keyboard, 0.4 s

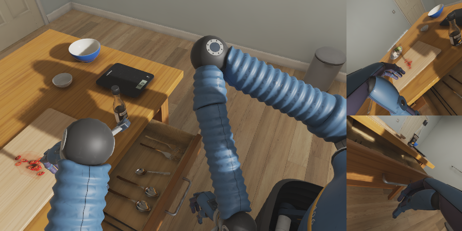R 78 881 334, -18 98 10, -36 -15 92, 22, tips 14 23 145, 23 60 142, 6 60 142, -10 61 138. L -229 573 320, 0 100 0, 89 0 -46, 116, tips 15 27 139, 23 -111 142, 6 -111 142, -10 -112 137. Camera 917, -1 74 67, 100 1 0

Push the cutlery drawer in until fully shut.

R> f8 s1 x1 L> d1 r1 s2
